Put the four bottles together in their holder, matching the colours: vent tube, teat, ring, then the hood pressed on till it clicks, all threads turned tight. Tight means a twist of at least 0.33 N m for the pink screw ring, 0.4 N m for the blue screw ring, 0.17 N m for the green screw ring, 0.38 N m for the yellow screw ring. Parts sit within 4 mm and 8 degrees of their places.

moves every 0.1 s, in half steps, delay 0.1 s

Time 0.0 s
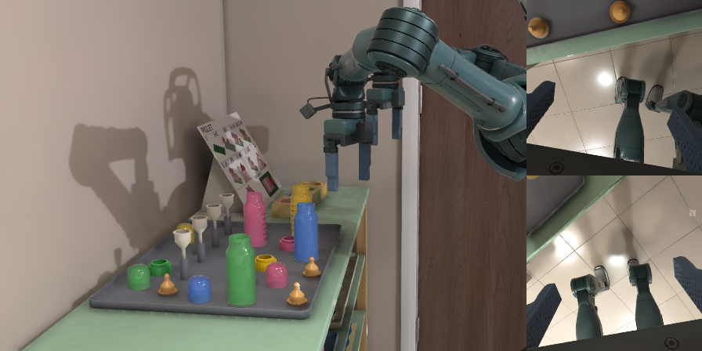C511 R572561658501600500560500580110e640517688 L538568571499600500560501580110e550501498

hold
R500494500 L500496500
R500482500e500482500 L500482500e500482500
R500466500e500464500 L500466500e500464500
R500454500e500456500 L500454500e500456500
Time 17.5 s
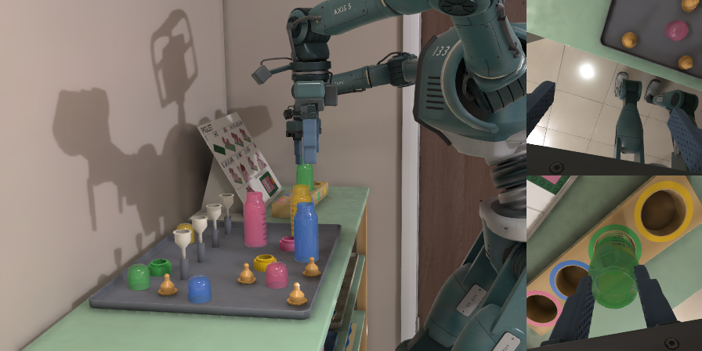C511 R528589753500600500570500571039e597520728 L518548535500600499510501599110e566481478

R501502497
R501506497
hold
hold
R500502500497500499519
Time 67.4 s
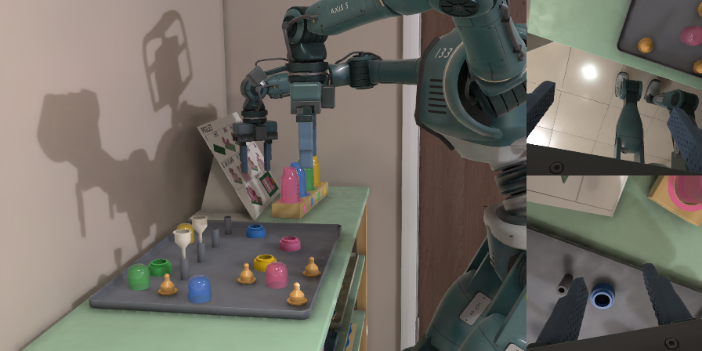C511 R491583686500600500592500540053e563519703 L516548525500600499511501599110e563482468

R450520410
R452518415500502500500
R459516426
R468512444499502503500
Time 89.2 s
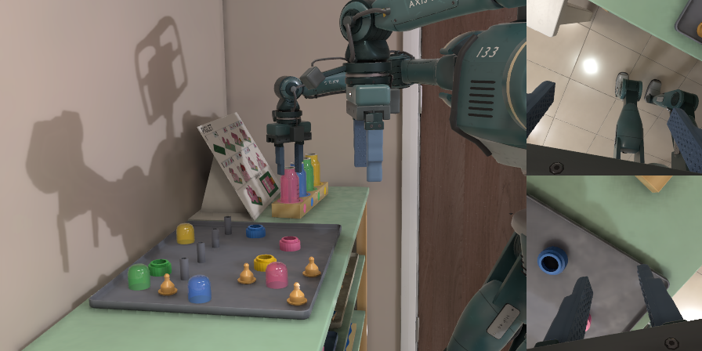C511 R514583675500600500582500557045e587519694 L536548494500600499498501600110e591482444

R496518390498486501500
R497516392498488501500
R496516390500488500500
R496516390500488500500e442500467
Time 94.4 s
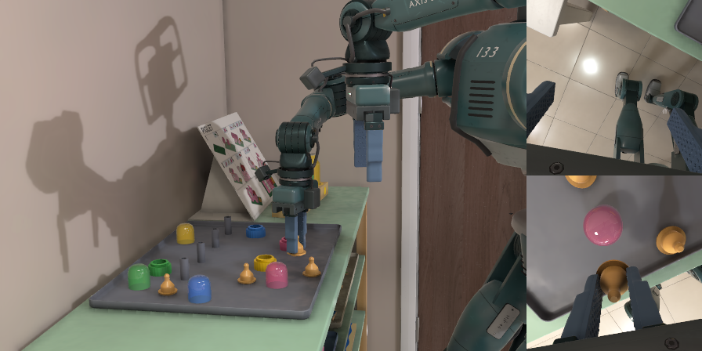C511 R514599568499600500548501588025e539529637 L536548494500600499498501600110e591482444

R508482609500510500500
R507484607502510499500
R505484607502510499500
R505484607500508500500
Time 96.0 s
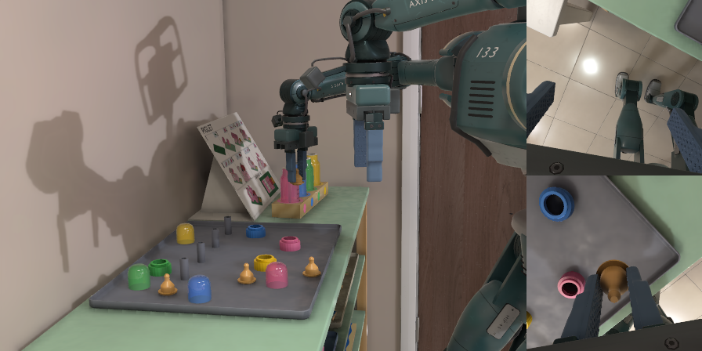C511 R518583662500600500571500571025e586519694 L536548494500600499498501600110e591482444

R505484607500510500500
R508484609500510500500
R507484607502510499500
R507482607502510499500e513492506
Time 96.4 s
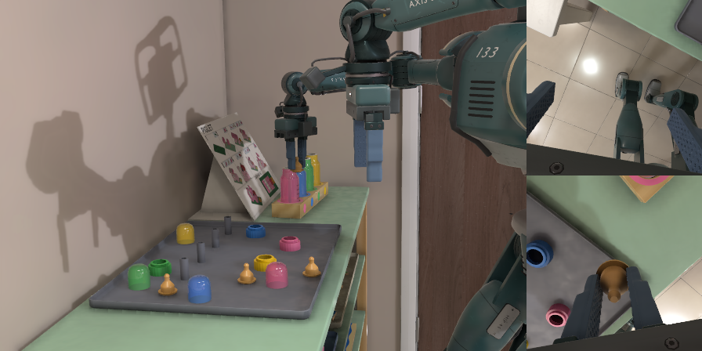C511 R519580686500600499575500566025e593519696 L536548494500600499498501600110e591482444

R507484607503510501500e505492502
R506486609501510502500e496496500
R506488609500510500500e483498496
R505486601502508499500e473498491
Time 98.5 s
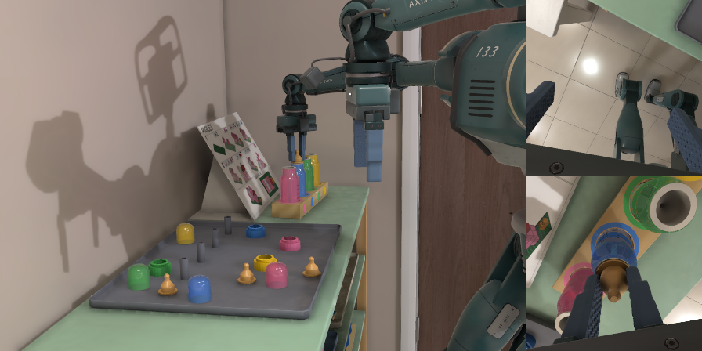C511 R521584734500600500585500553025e583521692 L536548494500600499498501600110e590481444

hold
R500502500500500500520
hold
hold
hold
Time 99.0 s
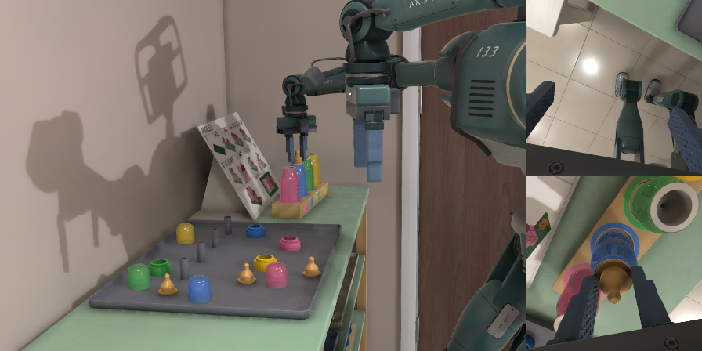C511 R521584734500600500585500553037e583521692 L536548494500600499498501600110e590481444

hold
hold
R498484501
R499458498
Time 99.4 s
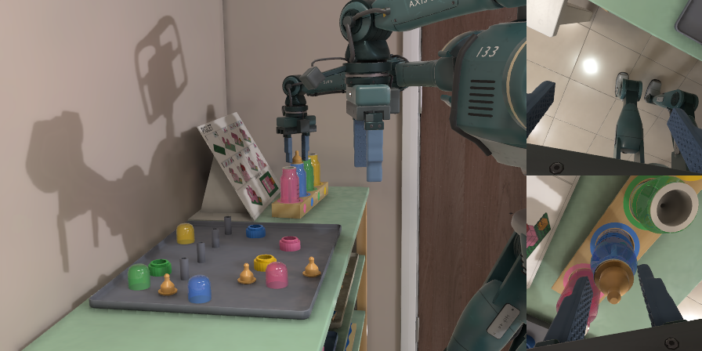C511 R521584734500600500585500553045e583521692 L536548494500600499498501600110e590481444

R497440480
R489438450
R482456421
R478488404500498500500
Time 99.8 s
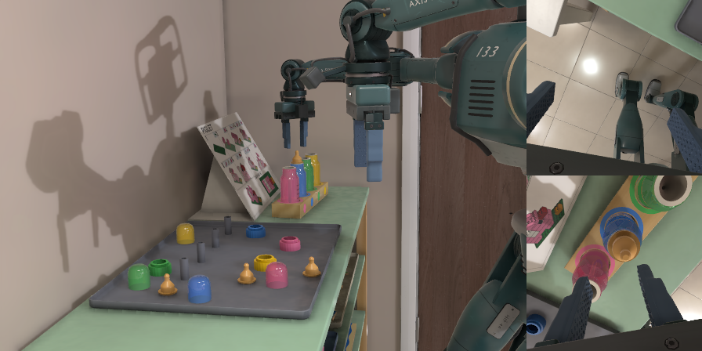C511 R519572727500600500584500553045e586517694 L536548494500600499498501600110e590481444

R475510396
R475520392
R475522392
R476524393e484498493 Le500502500
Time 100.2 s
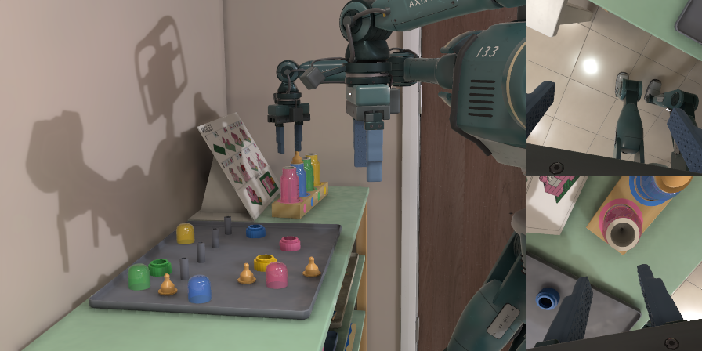C511 R514574704500600500584500554045e589518695 L536548494500600499498501600110e590481444

R476524393500498500500e477496492
R477524395
R477524395
R476524393
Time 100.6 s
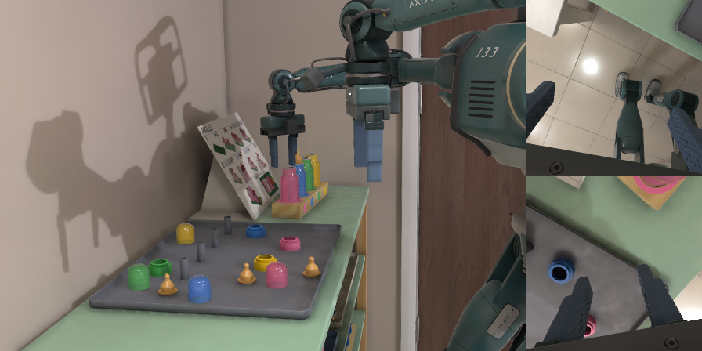C511 R510579681500600501584499555045e585518693 L536548494500600499498501600110e590482444

R476524393498498501500
R476524393
R476524393
R476524393e443502462
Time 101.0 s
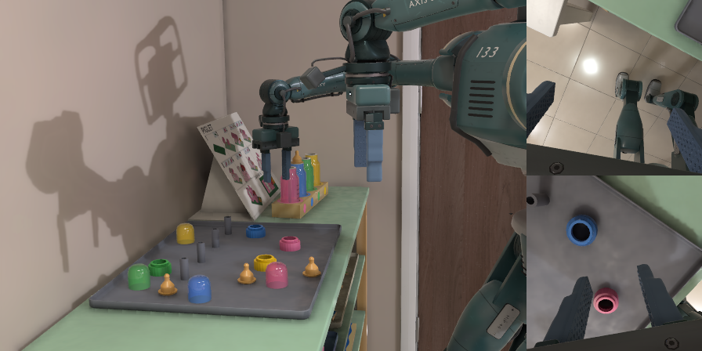C511 R505584657500600500583500555045e575519688 L536548494500600499498501600110e591482444

R477524395
R474522394500498500500
R475524396
R477524395
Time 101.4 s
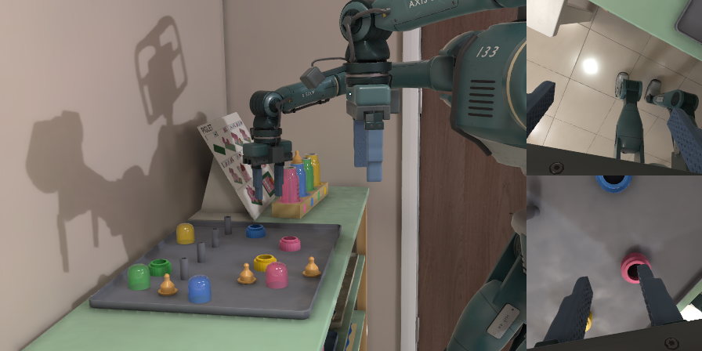C511 R500590634500600500583499556045e561521678 L536548494500600499498501600110e590481444

R478522397
R477522395
R476524393498498501500
R477524395
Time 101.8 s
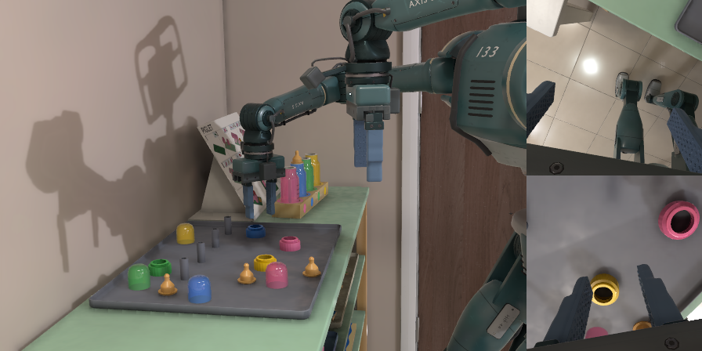C511 R495595611500600500583499556045e549524663 L536548494500600499498501600110e590481444

R477524395
R476522393
R478522399
R481524407501498502500
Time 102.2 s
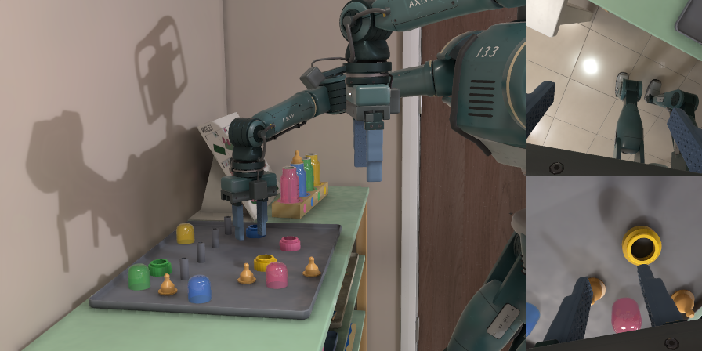C511 R490600587501600500582500557045e541529644 L536548494500600499498501600110e590481444

R485524428
R490528457
R494522483
R498510494
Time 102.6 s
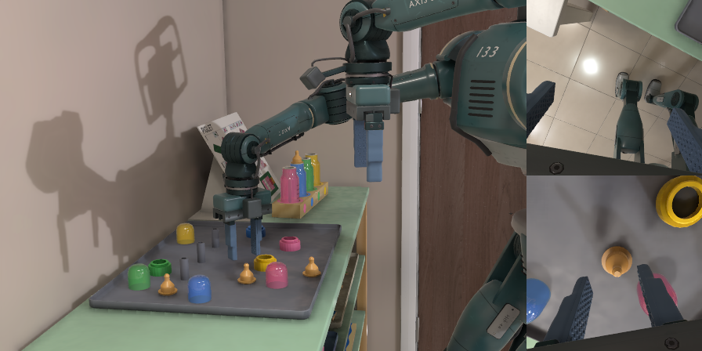C511 R487606574500600500582500558045e538533627 L536548494500600499498501600110e590481444

hold
hold
hold
R504520505
R507542506
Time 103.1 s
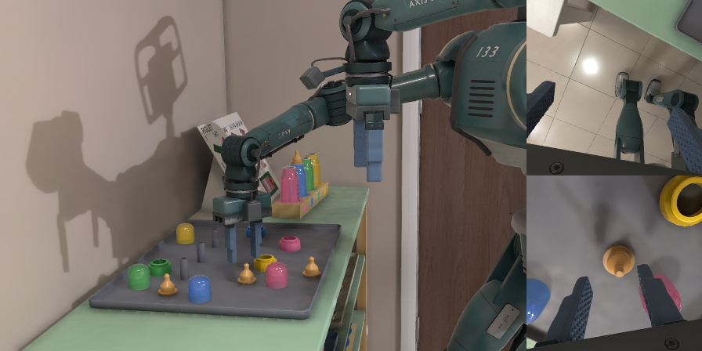C511 R487606574500600500582500558045e538533626 L536548494500600499498501600110e590481444

R506548504
R503540501
R500524500
hold
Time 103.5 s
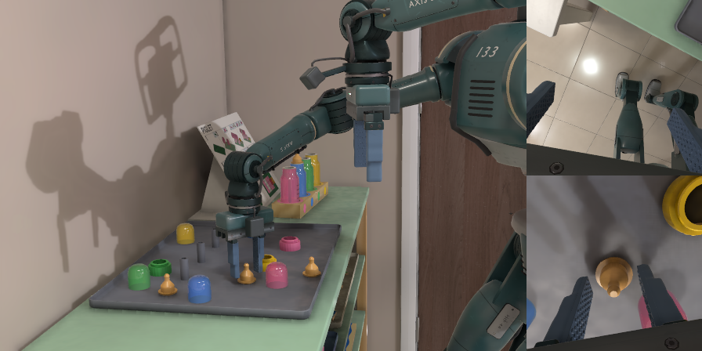C511 R488615574500600500582500558045e540538625 L536548494500600499498501600110e590481444

hold
hold
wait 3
R498500501
hold
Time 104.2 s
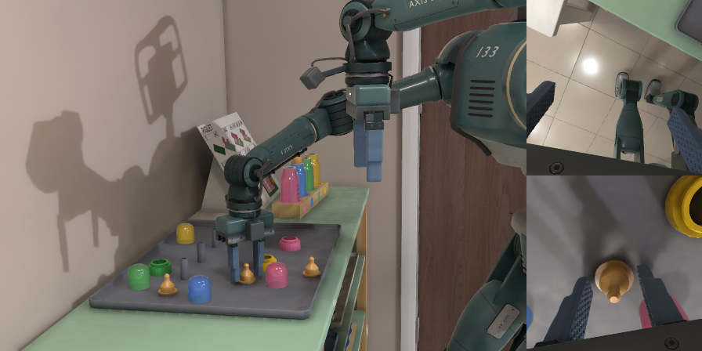C511 R488616574500600500582500558045e540539625 L536548494500600499498501600110e590481444

hold
hold
R500500500500500500478
hold
hold
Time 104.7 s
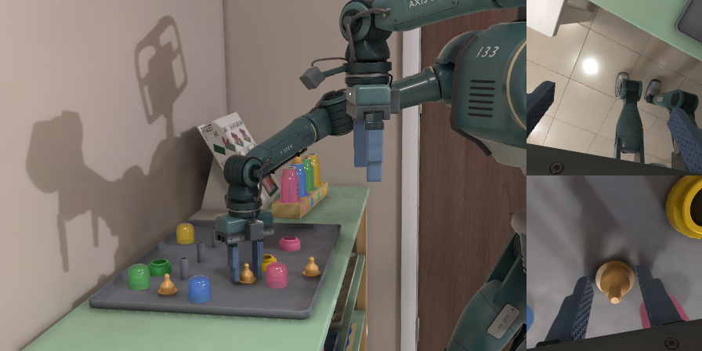C511 R488616575500600500582500558039e540539624 L536548494500600499498501600110e590481444

hold
hold
hold
R501484502500500500496
R503458507
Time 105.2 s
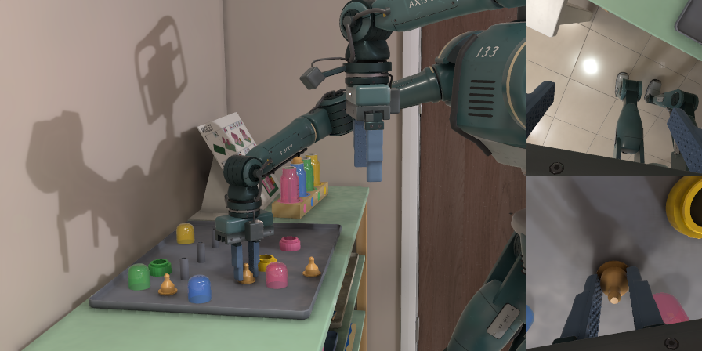C511 R488616575500600500582500558025e540539624 L536548494500600499498501600110e590481444

R506444532
R513450566499500498500e505462580
R518458592
R520466602
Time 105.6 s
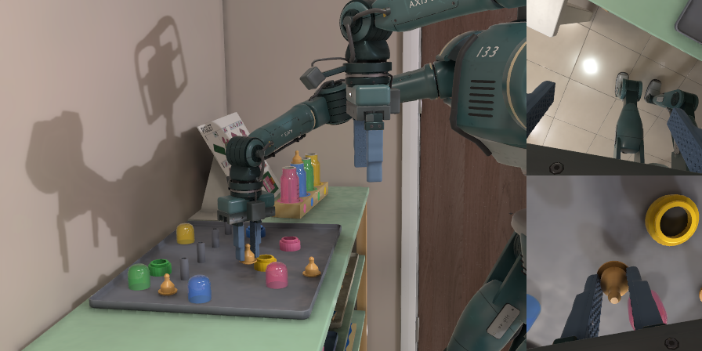C511 R489606582500600500582500558025e539532635 L536548494500600499498501600110e591482444

R522472601
R521474604
R521474605500502500500
R521476605
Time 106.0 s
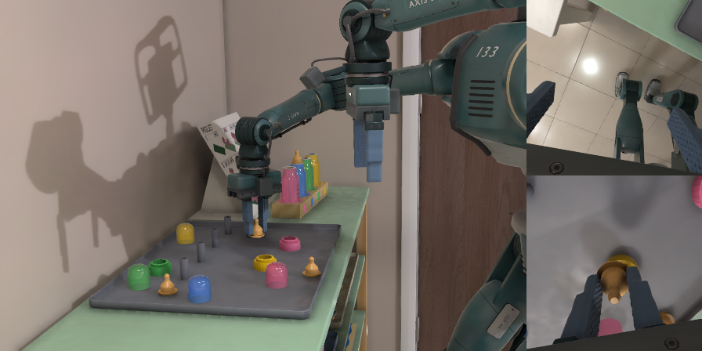C511 R494599604500600500582500558025e546527656 L536548494500600499498501600110e590482444

R521476605
R521476605
R519474606
R519474604
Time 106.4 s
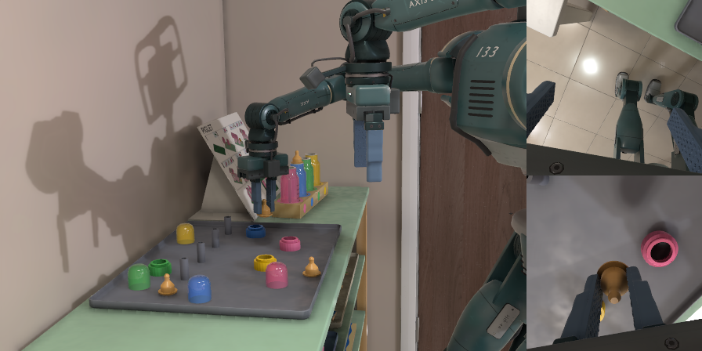C511 R498594628500600500582501557025e557524673 L536548494500600499498501600110e590482444

R521476605
R521476605
R520476602502502499500e549482537
R521474604
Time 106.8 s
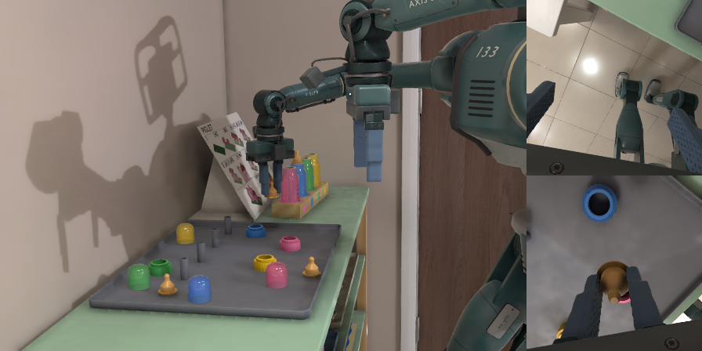C511 R502588651500600499582501557025e569521684 L536548494500600499498501600110e590482444

R521474605
R521476605
R521476604500502500500
R521474604
